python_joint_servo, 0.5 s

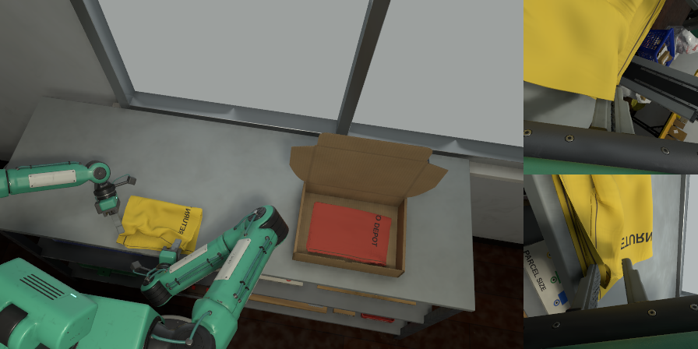R joints 72 18 -129 130 2 -105 37, 417 -67 32, 82 1 -58, 58 0 82, 28. L joints 76 40 -106 94 126 -75 -18, 443 133 41, -63 -38 -67, -58 -34 74, 2. Torso joints 710. Base. Camera 9 -415 1457, 45 7 -89, 16 -99 0
right.servo_j([1.265, 0.313, -2.248, 2.272, 0.043, -1.831, 0.647])
right.gripper.move(0.028)
left.servo_j([1.331, 0.694, -1.845, 1.649, 2.207, -1.301, -0.319])
left.gripper.move(0.002)
torso.move(0.710)
base.move(0.000, 0.000, 0.000)

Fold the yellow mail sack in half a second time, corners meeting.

right.servo_j([1.260, 0.312, -2.251, 2.271, 0.039, -1.833, 0.648])
right.gripper.move(0.010)
left.servo_j([1.331, 0.694, -1.845, 1.648, 2.208, -1.301, -0.318])
left.gripper.move(0.000)
